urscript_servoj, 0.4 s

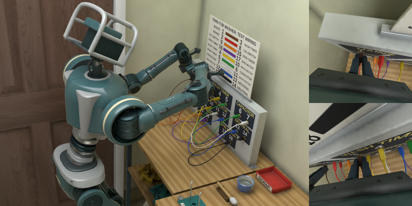R joints 98 0 -102 56 -97 55 -106, 654 73 215, 52 24 -82, -11 -93 -34, 11. L joints 60 11 -17 70 12 -98 1, 673 248 217, 50 11 -86, -10 -98 -18, 11. Torso joints 396. Base. Camera -505 -1315 1149, 45 74 -49, 87 -49 5
servoj([1.7040, 0.0007, -1.7773, 0.9783, -1.7014, 0.9595, -1.8538]) # right
rq_move(230) # right
servoj([1.0445, 0.1917, -0.2975, 1.2296, 0.2046, -1.7118, 0.0155]) # left
rq_move(230) # left
set_torso([0.396])
set_base([0.000, 0.000, 0.0000])

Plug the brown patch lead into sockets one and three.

servoj([1.6781, -0.0395, -1.7607, 0.8572, -1.6762, 0.9504, -1.9440]) # right
rq_move(255) # right
servoj([1.0859, 0.1739, -0.3041, 1.1284, 0.1985, -1.6485, 0.0049]) # left
rq_move(255) # left
set_base([0.000, 0.000, 0.0003])
